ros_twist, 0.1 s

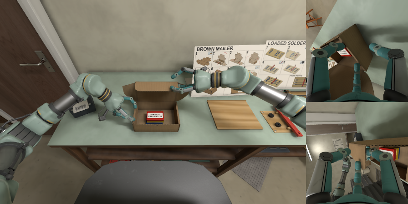R 546 -96 1081, 30 89 -34, -58 -12 -81, 36, tips 0 -26 146, 22 13 147, -21 16 147. L 490 114 928, -1 -57 -82, 1 82 -57, 69, tips 0 43 147, 37 -21 147, -37 -21 147. Base. Head 0 49. Camera 101 0 1461, 66 0 -75, 0 -100 0

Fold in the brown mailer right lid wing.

right_twist: {linear: {x: 0.013, y: -0.005, z: 0.017}, angular: {x: 0.20, y: 0.69, z: -0.14}}
right_gripper: {position: 0.035}
right_thumb: {thumb_x: 0.000, thumb_y: 0.000, thumb_z: 0.000}
right_index: {index_x: 0.000, index_y: 0.000, index_z: 0.000}
right_middle: {middle_x: 0.000, middle_y: 0.000, middle_z: 0.000}
left_twist: {linear: {x: 0.000, y: 0.000, z: 0.000}, angular: {x: 0.00, y: 0.00, z: 0.00}}
left_gripper: {position: 0.069}
left_thumb: {thumb_x: 0.000, thumb_y: 0.000, thumb_z: 0.000}
left_index: {index_x: 0.000, index_y: 0.000, index_z: 0.000}
left_middle: {middle_x: 0.000, middle_y: 0.000, middle_z: 0.000}
cmd_vel: {linear: {x: 0.000, y: 0.000}, angular: {z: 0.00}}
head: {pan: 0.00, tilt: 0.00}
